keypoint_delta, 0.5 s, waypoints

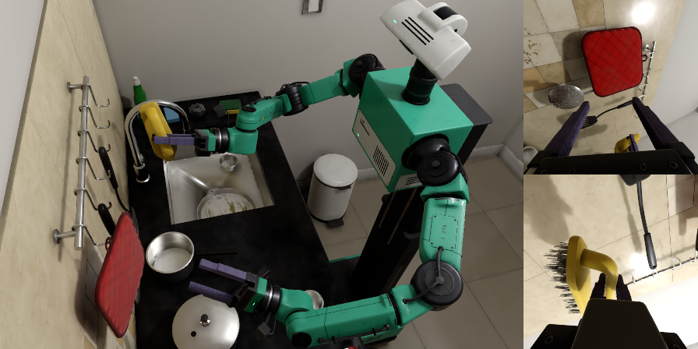R -236 691 718, -93 -24 -26, 35 -46 -82, 17. L -106 778 395, -94 -30 18, 32 -94 9, 80. Camera 2015, 2 75 66, 100 -3 0

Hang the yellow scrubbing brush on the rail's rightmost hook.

R489431469505476525488497549 L500500500501500499501500499
